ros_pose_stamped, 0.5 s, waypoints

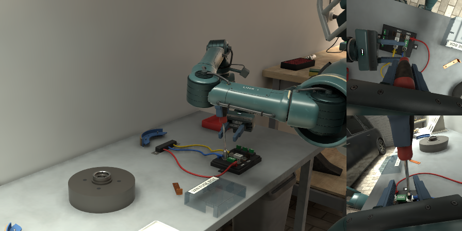R 431 19 106, -14 95 -29, 99 15 0, 42. L 447 38 195, -11 -6 -99, -1 100 -6, 31. Base. Camera -286 1294 652, 57 -76 -31, -80 -60 2
right_pose: {position: {x: 0.4308, y: 0.0193, z: 0.1061}, orientation: {x: -0.525, y: -0.610, z: -0.388, w: 0.450}}
right_gripper: {position: 0.0418}
left_pose: {position: {x: 0.4472, y: 0.0382, z: 0.1950}, orientation: {x: 0.002, y: -0.998, z: 0.028, w: 0.055}}
left_gripper: {position: 0.0313}
base: {forward: 0.0000, left: 0.0000, turn_left: 0.000}

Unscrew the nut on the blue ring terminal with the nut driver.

right_pose: {position: {x: 0.4290, y: 0.0324, z: 0.1015}, orientation: {x: -0.528, y: -0.610, z: -0.386, w: 0.448}}
right_gripper: {position: 0.0068}
left_pose: {position: {x: 0.4298, y: 0.0298, z: 0.1960}, orientation: {x: 0.012, y: -1.000, z: 0.002, w: 0.005}}
left_gripper: {position: 0.0000}
base: {forward: 0.0000, left: 0.0002, turn_left: 0.000}
